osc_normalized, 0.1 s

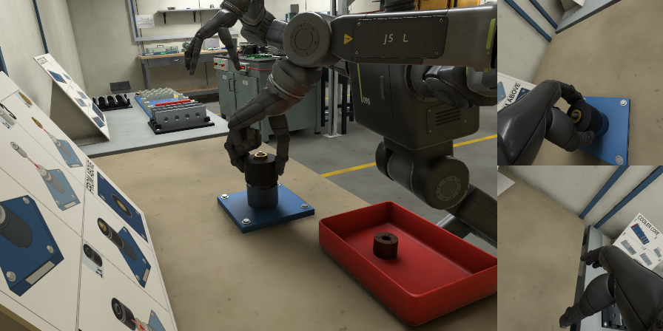R 469 -132 213, 0 0 -100, 100 0 0, 96, tips 15 -12 123, 21 106 124, 4 106 125, -13 107 122, -28 104 102. L 437 249 82, 0 1 -100, -76 65 1, 47, tips 16 -15 125, 24 -77 125, 7 -78 125, -10 -42 57, -22 -42 51. Camera 545 820 295, -14 -93 -34, -98 17 -7

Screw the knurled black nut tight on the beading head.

[0.000, 0.000, 0.000, 0.000, 0.000, 0.000, -1.00, 0.000, 0.000, 0.000, 0.000, 0.000, 0.000, 0.000, 0.000, 0.000, 0.000, 0.000, 0.000, 0.000, 0.000, 0.000, 0.000, -0.002, 0.000, -0.002, -0.003, -0.255, 0.32, 0.000, 0.000, 0.000, 0.000, 0.000, 0.000, 0.000, 0.000, 0.000, 0.000, 0.000, 0.000, 0.000, 0.000, 0.000]
